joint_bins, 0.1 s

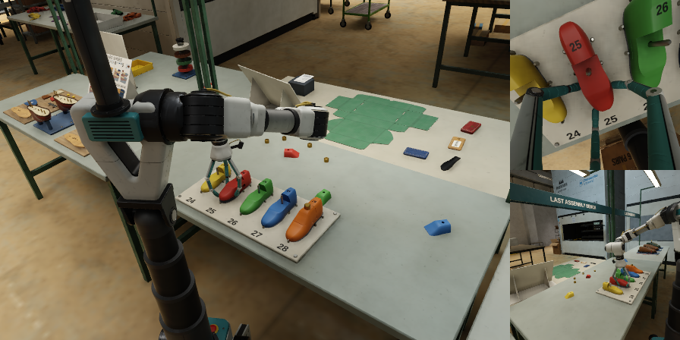R joints 58 43 -83 107 -111 87 56, 367 -114 37, -12 -2 -99, -98 -14 12, 64, tips 0 -35 199, 36 21 199, -32 19 199. Torso joints 494. Base. Camera -789 -514 954, 80 19 -57, 17 -98 -10

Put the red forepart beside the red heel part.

127 128 128 127 127 127 128 71 128 128 128 128 128 128 128 128 128 128 128 128 128
